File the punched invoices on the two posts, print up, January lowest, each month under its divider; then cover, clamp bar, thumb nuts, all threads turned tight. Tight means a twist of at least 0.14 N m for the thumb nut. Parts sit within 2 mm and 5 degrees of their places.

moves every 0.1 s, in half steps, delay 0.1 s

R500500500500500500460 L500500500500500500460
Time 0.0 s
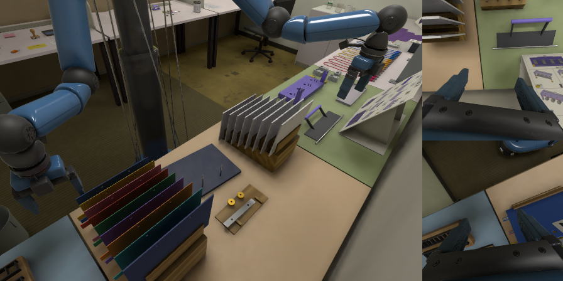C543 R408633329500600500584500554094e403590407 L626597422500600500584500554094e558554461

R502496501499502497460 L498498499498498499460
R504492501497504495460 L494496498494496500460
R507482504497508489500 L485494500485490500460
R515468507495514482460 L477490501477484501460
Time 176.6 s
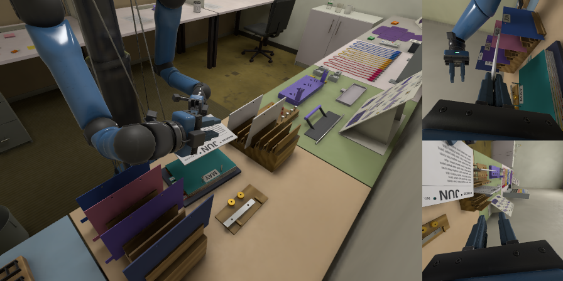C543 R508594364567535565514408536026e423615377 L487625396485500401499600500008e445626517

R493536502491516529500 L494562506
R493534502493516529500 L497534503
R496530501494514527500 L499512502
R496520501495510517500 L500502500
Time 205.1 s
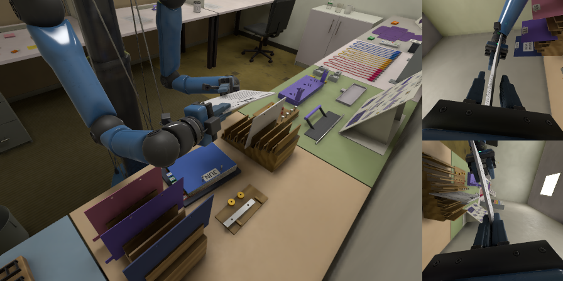C543 R515586376561509579479406527008e427615380 L514597405481469407518592465031e456631497

hold
hold
hold
R500500500500500500518
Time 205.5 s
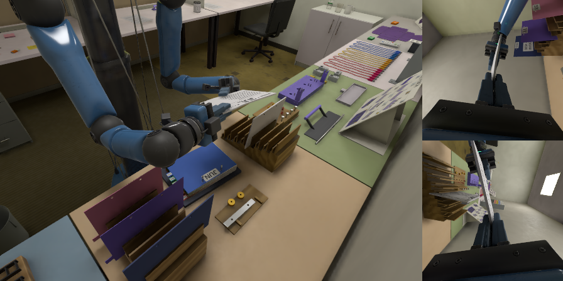C543 R515586376561509579479406527008e427615380 L514597405481469407518592465008e456631497

hold
hold
hold
hold
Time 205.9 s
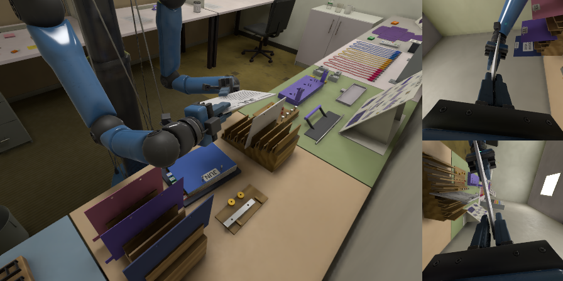C543 R515586376561509579479406527022e427615380 L514597405481469407518592465008e456631497

hold
R498498499
R492496487
R484492470
R476486451 L497500501
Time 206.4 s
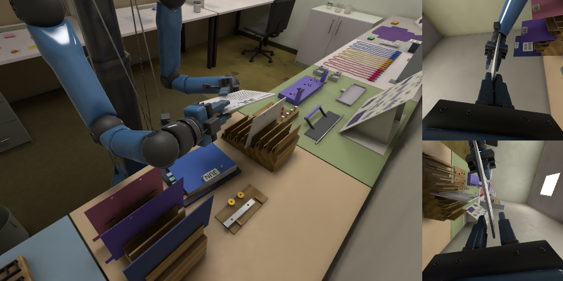C543 R515586375561509579479406527026e427615379 L514597405481469407518592465008e456631497

R468484440 L495502503
R476488455 L486508512506500502500
R491494481 L476516522513500506500
L464520522519500512500
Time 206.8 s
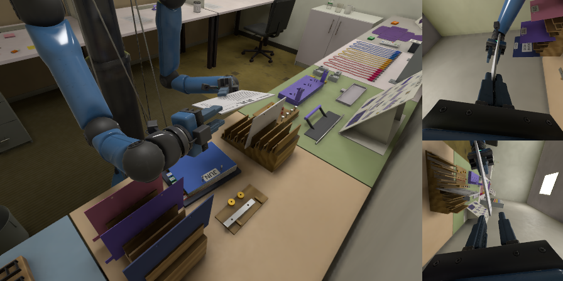C543 R509583364561509579479406527026e426611373 L513598406481471406518593467008e454631498

R499500504499500502500 L452524512527500515500
R497506501498504506500 L443522487531498516500
R498514499496508511500 L437520460528498517500
R498524499494512519500 L436534449523500513500
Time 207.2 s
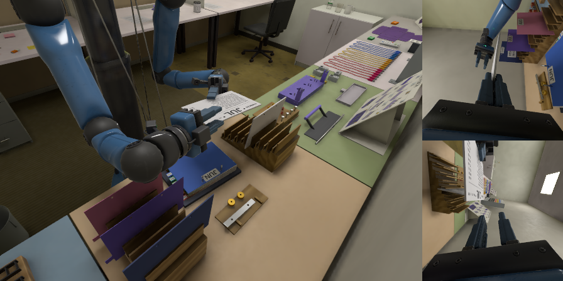C543 R509584364562511577482406528026e425612373 L501603407485490402506599489008e444628506

R497532501494514525500 L440554450518500510500
R497534503493516529500 L449572461509500505500
R497534503491516529500 L460588475
R497536503491516529500 L475598492500500500500
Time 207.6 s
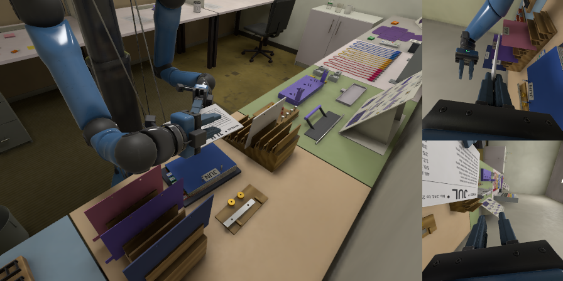C543 R508590364566525570501406533026e424614375 L490614397485499401500600500008e445627513

R495536503492518531500 L486598504
R493536502492518531500 L492582506
R494536500491516531500 L494560505
R494534500491516529500 L497534503
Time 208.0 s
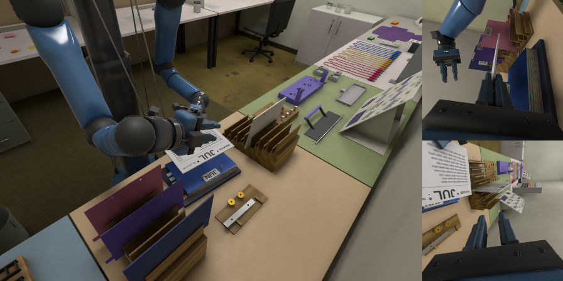C543 R507598364567545559527411537026e423616378 L486634397485499401499600499008e445626517

R495530503492514525500 L499512502
R495520503495510517500
R497510501497506510500
hold
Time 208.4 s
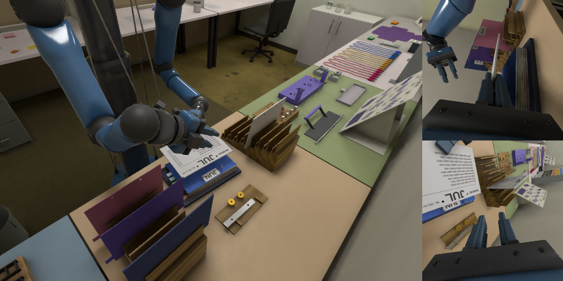C543 R506604364563560549546420538026e424617381 L486639397485500401499600500008e445626517

R500500500499500502500
hold
hold
L504500493
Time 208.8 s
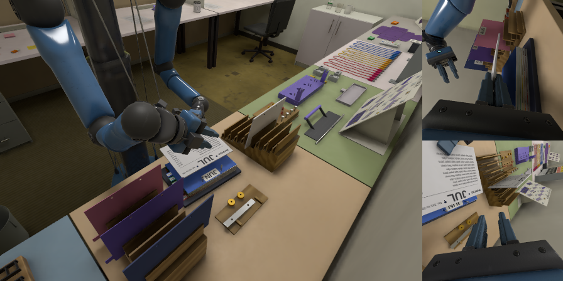C543 R506605364562562548549421538026e424617381 L486639397485500401499600500008e445626517

L511502485
L518504476500498500500
L519506472
L515504479
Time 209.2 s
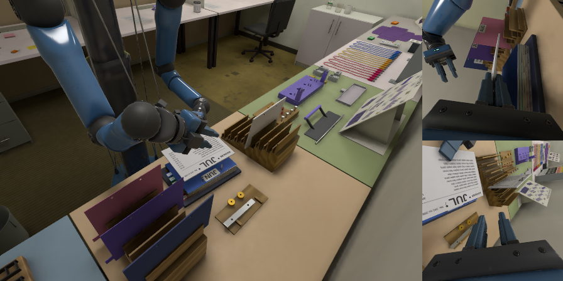C543 R506605364562562548549421538026e424617381 L488640394486500401499600500008e447627514

L507504492
L501508498501500498500
L498514499502500501500
L500516500503500503500
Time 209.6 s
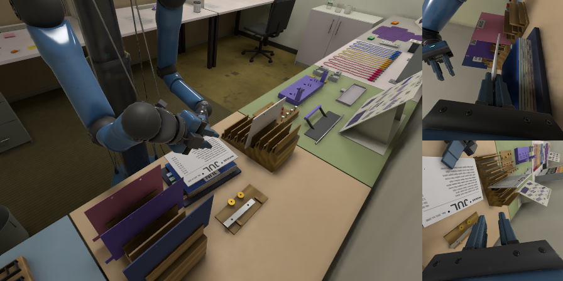C543 R506605364562562548549421538026e424617381 L490641391486500401500600500008e450628512

L500514500507500504500
L500512500510500507500
L500508500510500509500
L500504500508500507500
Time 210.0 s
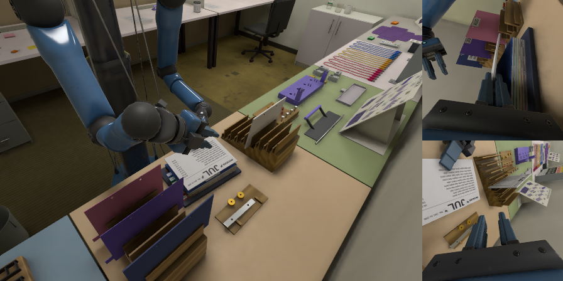C543 R506605364562562548549421538026e424617381 L490645391486505401496600506008e450628511

L500500500505500504510
hold
hold
hold
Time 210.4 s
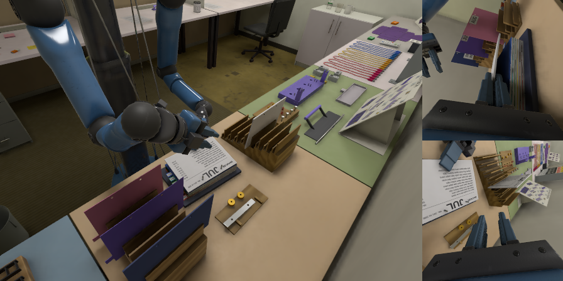C543 R506605364562562548549421538026e424617381 L490645391486509401492599510008e450628511

L500500500
hold
hold
R492498500501502498506 L502498515
R480498498502504494500 L504496533500502500500
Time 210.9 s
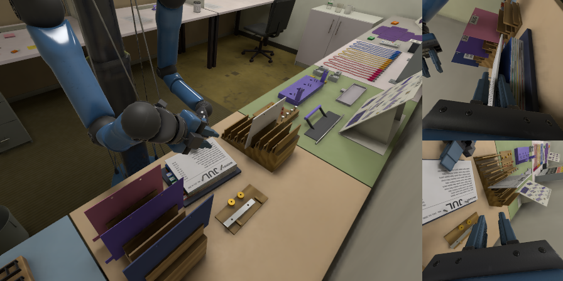C543 R506605364562562548549421538026e424617381 L490645391486508401492599510018e450628511

R456494495505508489500 L507494550
R433490492509512484500 L506490554500502500500
R418488489510514480500 L501482536499504497500
R413488490509514478500 L498468512498504493500
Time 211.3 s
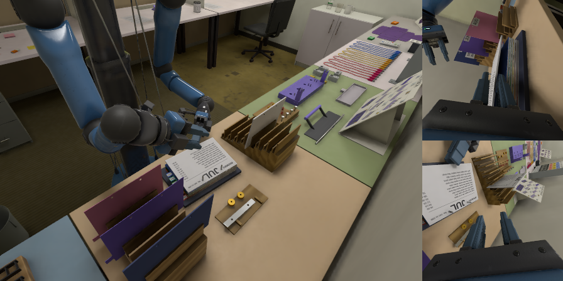C543 R497604363569555547544416532032e416621383 L492644401484508402492599510018e443627513

R414488488509516478500 L492442493495508484503
R416488488511514478500 L481418480490512478503
R419490490511514478500 L472410468489512476503
R421490490510514480500 L464410460489512474500
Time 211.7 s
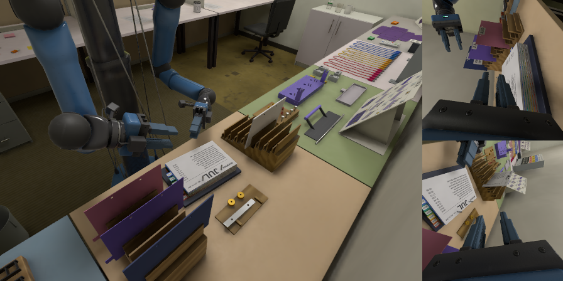C543 R478601360583539541533408521032e401628392 L489632400479506402504600506021e443627512

R422488488508514480500 L461410457487514473500
R422488488508514480500 L461414457487514473500
R418490487510514480500 L460426454487514473500
R414490486511514478500 L459440450488514471500
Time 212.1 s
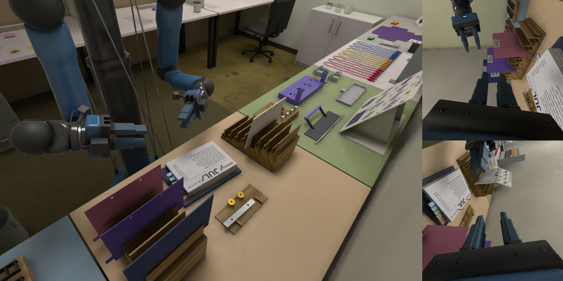C543 R460598358592522533519403511032e392631402 L481612391471503404524597496021e452629509

R414488486511514478500 L468466440488516471500
R418488487508514480500 L478488430488516471500
R438492489507510485500 L481498425488516471500
R463496493505506491500 L486500424487514469500
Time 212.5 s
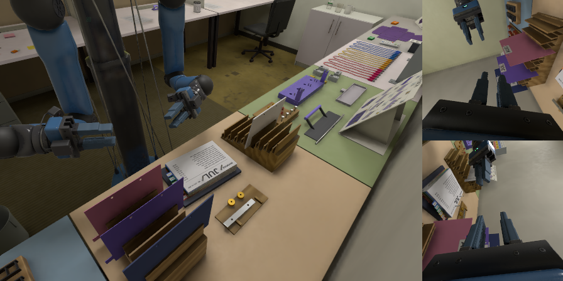C543 R441596355597505523504400502032e388632411 L474604377460503408544588484021e462631497

R483498495 L492500426487514469500
R494500498501500498500 L498500432488516471500
R500500500 L510502447488514471500
L523502461489514469500
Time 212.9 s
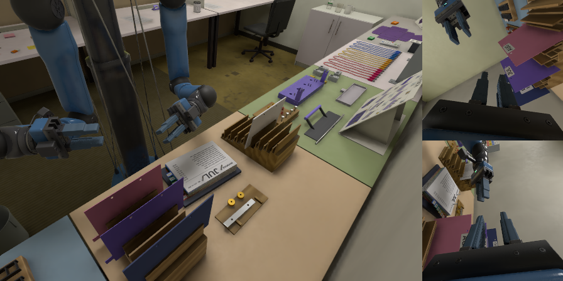C543 R436595354598500521500400500032e388632412 L472604361450504413560574469021e470631480

L529502467489514469500
L533500468488514471500
L532502470488514471500
L532502470489514469500
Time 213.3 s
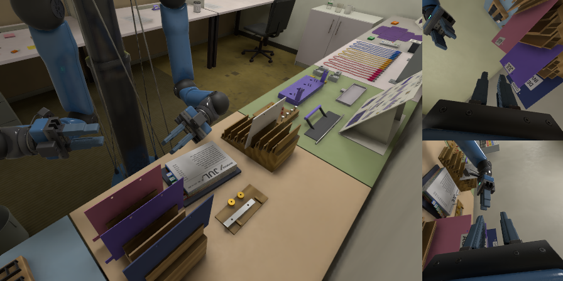C543 R436595354598500521500400500032e388632412 L478605353442509419571555456021e478627467

L533502468489516469500
L533504468489516469500
L533510468489514469500
L533516468488514471500
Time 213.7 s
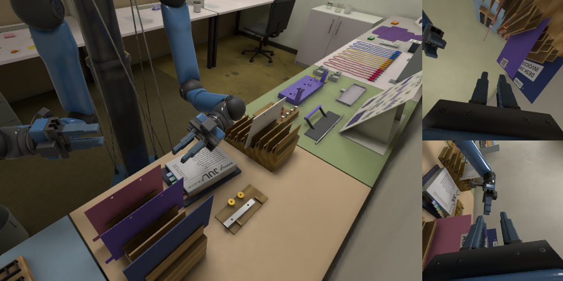C543 R436595354598500521500400500032e388632412 L486606345435517426575530441021e487620453

L530520472488514471500
L527522475490512472500
L520516483491508481500
L511508491495504488500
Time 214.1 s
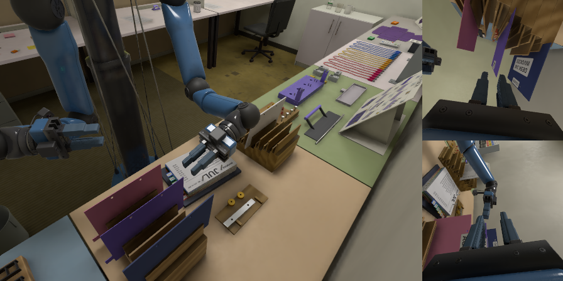C543 R436595354598500521500400500032e388632412 L492610340432524431573511432021e492615447

hold
hold
L498500499500500500500
hold
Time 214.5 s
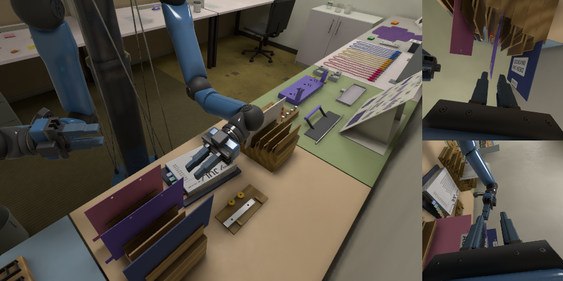C543 R436595354598500521500400500032e388632412 L494611338432526431572506431021e493613445

L500500500
L500500500
L492502493
L482506484
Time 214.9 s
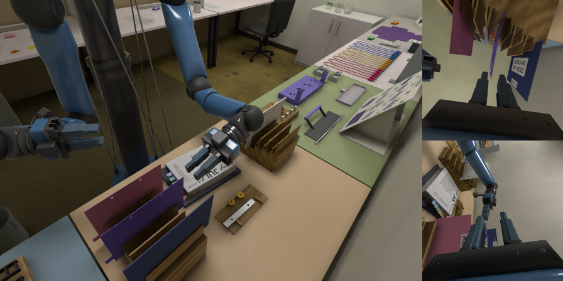C543 R436595354598500521500400500032e388632412 L493611338432526431572506431021e493613445

L465512466
L454516452
L460514460
L476508478
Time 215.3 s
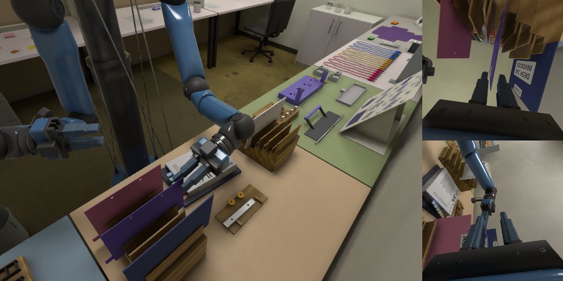C543 R436595354598500521500400500032e388632412 L485614330432526432572506431021e491612441

L490502491
hold
hold
L500500500500500500479
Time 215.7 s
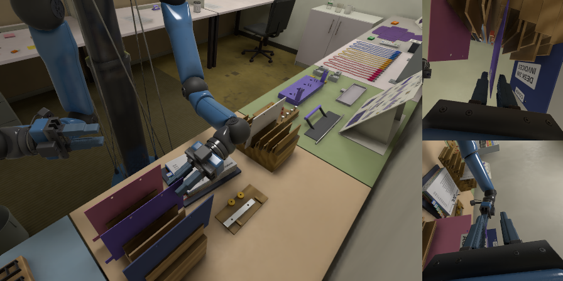C543 R436595354598500521500400500032e388632412 L483615328432526431572506431021e489611440

hold
hold
hold
hold
hold
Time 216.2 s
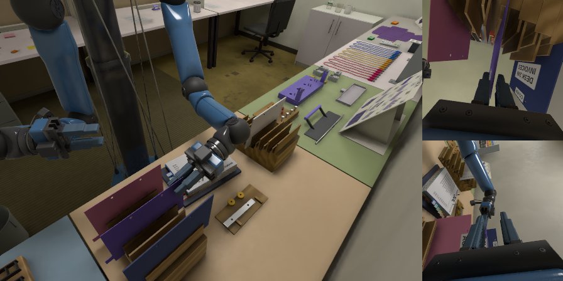C543 R436595354598500521500400500032e388632412 L483615328432526431572506431008e489611440

hold
hold
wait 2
L502490501
L506476502
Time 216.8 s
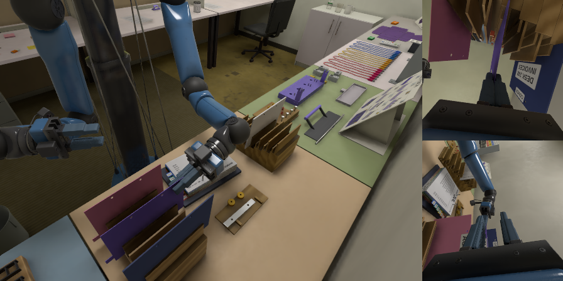C543 R436595354598500521500400500032e388632412 L483614328432526431572506431004e489611440

L509446505
L513418506
L516404509
L516398509
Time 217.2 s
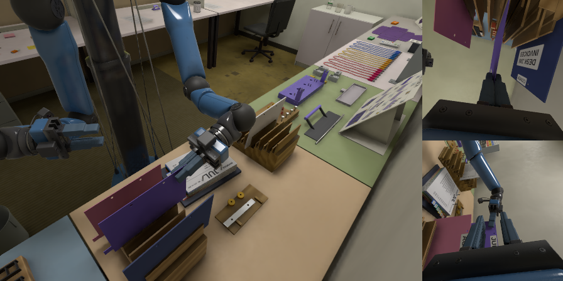C543 R436595354598500521500400500032e388632412 L485601329432526432572506431004e491609438

L515404511499500502500
L517416514503500505500
L516444522511500512500
L517470533517498520500
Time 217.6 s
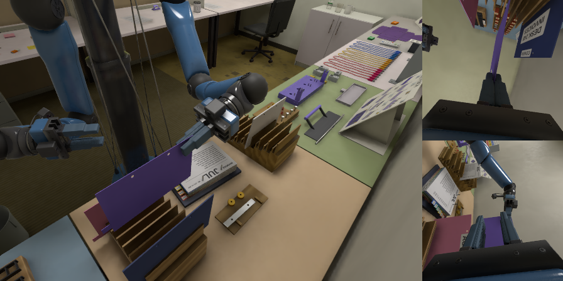C543 R436595354598500521500400500032e388632412 L489581332432526432572509431004e495604435

L520488542519496525500
L521496546523496528500
L523498547524498531500
L521500546523498528500
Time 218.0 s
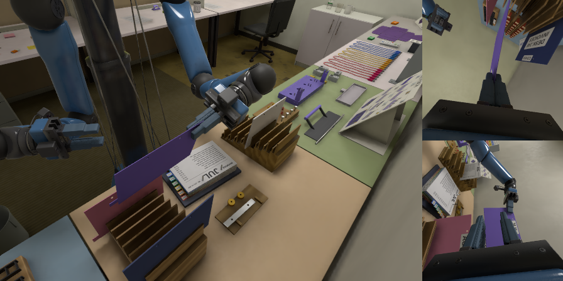C543 R436595354598500521500400500032e388632412 L494579341429523434570534437004e498606438

L521502546523496528500
R504500501 L523506547525496529500
R519502508495500494500 L523508547525498529500
R537504516492500487500 L521512546523498528500
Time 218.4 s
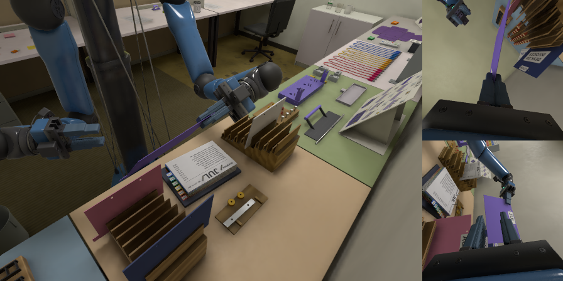C543 R437595354598499521499400501032e388632412 L499580352426519435561559448004e501609444

R560506523486502479500 L523512547523496528500
R577510528481502473500 L523514547523496528500
R580510531481502473500 L520514542523496528500
R573510529482502476500 L517512534525496529500
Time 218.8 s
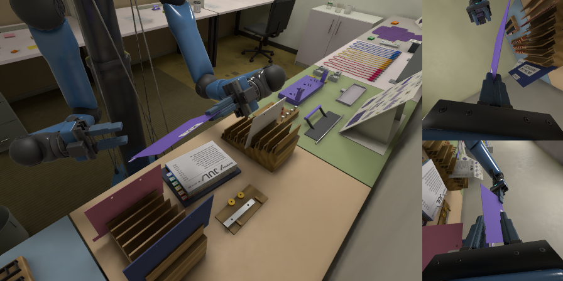C543 R451597359597485521483402512032e388632421 L504583362424514436547579462004e501613450

R548506519488502484500 L508512521523498528500
R524504510494502492500 L503512509521498525500
L499508502516498517500
L498504499509498511500
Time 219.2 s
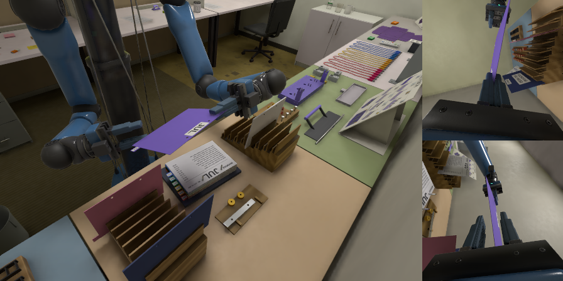C543 R461599363595477521473406520032e386631426 L506586366423510436531592477004e501615455

R500498500
L500500500
hold
hold
R510498503
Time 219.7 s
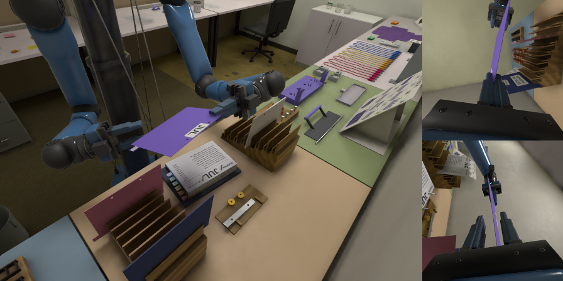C543 R461598363595477521473406520032e386631426 L505586366424509436527594480004e500616455

R525494506
R549486511
R567482514499500497500
R557486513
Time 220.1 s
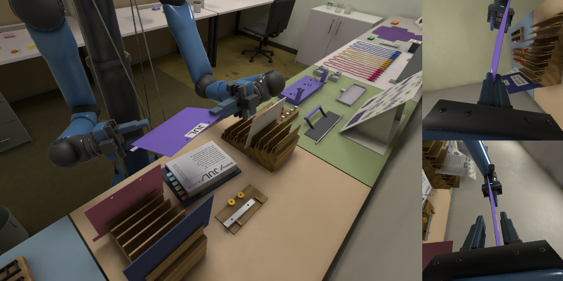C543 R467597364595477522473406520032e386631425 L505586366424509436528594480004e501616455

R533492508
R514496502
hold
hold
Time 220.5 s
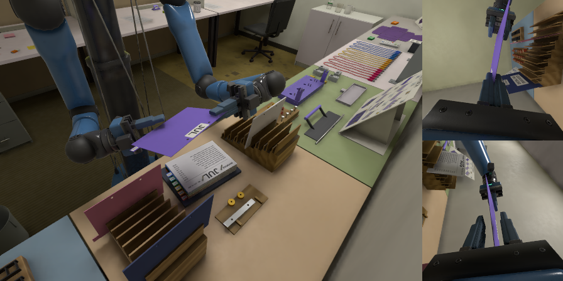C543 R476595366595476522472406520032e385631422 L506586366424509436528594480004e501616455

R499500502500500500468
hold
hold
R500498500
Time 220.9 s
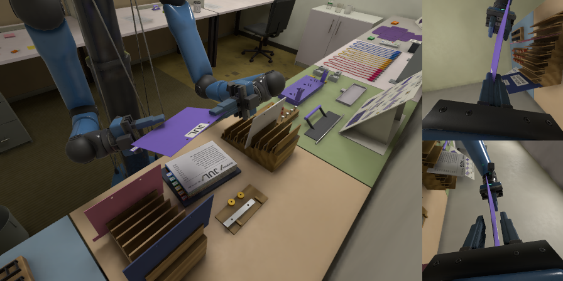C543 R475595366595476522472406520028e385631422 L506586366424509436528594480004e501616455

hold
hold
L500500500500500500521
hold
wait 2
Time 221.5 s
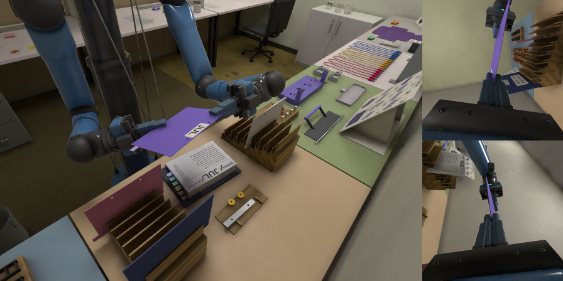C543 R475595366595476522472406520004e385631422 L506586366424509436528594480004e501616455

hold
hold
L501498503
L514496509
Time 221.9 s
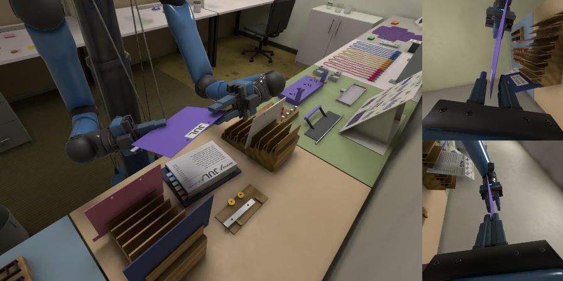C543 R475595366595476522472406520004e385631422 L506586366424509436528594480025e501616455

L531492516
R499500502 L549486526
R496502505501500503500 L559484533
R485510514505504506500 L543488524
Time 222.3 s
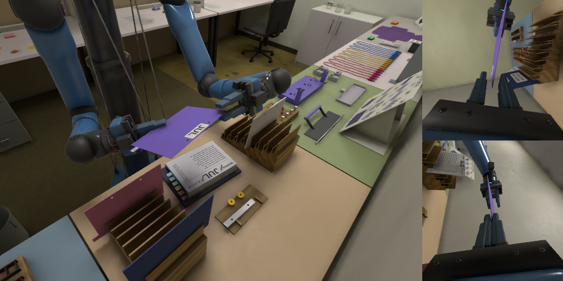C543 R475595366595476522472406520004e385631422 L512584369424509436528594480025e504614456

R476518524508508509500 L518494510
R478520537513514512500
R489522549517518518500 L497500501503500499500
R518520558519520520500 L497506501507496498500
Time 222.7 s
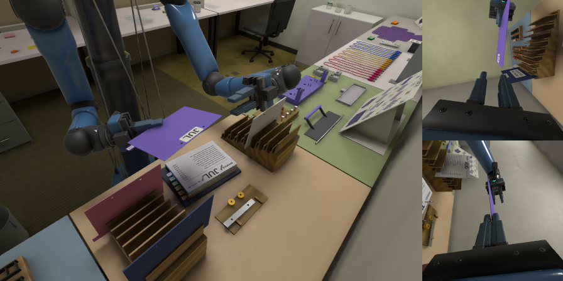C543 R472598371597482514480403516004e380630433 L518583372423509436527594480025e508613456

R544518562518520522500 L498514499511492497500
R554528563515518519500 L495522496518490497500
R554546561514516515500 L493528496523488494500
R547564557510510509500 L491530495525486493500
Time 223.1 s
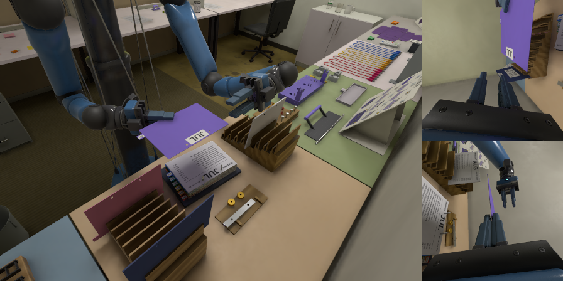C543 R479604385600497498497400504004e364625439 L517586372427516434530595489025e506614457

R536578551505504506500 L491530495527484494500
R524592539 L490534497528484492500
R507598525 L492538498530484492500
R496594513 L492536498531482493500
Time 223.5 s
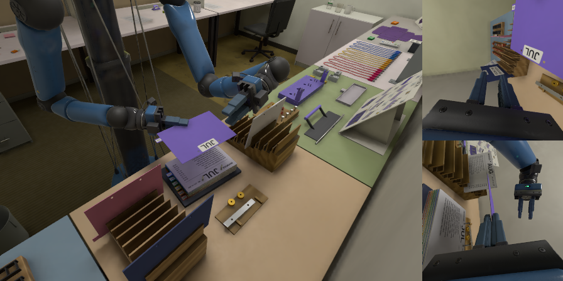C543 R487620395600502493502400499004e355624430 L515593371436533431535593512025e503616458

R494582506 L490536499532482491500
R495554503 L492536500530484492500
R497524501 L492532500527484494500
R499508502 L494524500521488494500
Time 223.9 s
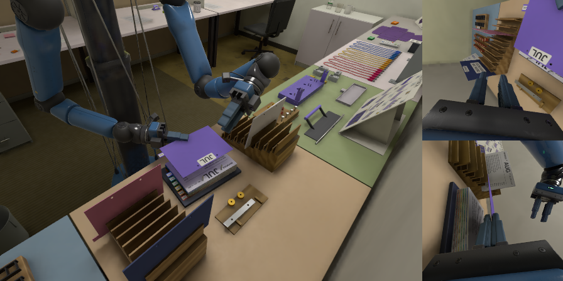C543 R486638397600502493502400499004e353624429 L514601371448553433537585538025e499617457

L496514501512494495500
hold
L500502500502500501500
L500500500
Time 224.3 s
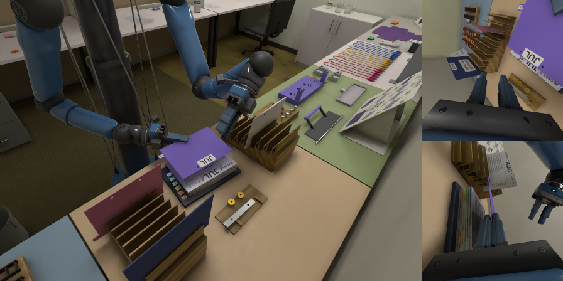C543 R486639398600502493502400499004e353624429 L513605371454561436536579549025e498617456

hold
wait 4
L498500499
hold
hold
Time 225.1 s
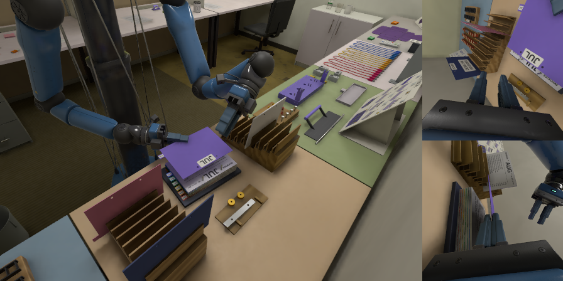C543 R486639398600502493502400499004e353624429 L513605371453561436536579550025e498617456

R504500493 L499498502
R510504486
R517506478
R522508471498502499500
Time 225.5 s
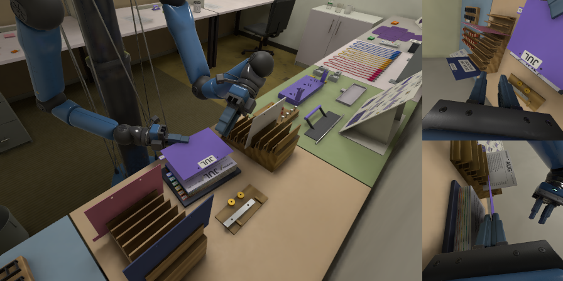C543 R487639396600502493502400500004e355624429 L512605371453561436536579550025e498617456

R517506478
R507506492
R501508498
R500512500502500501500
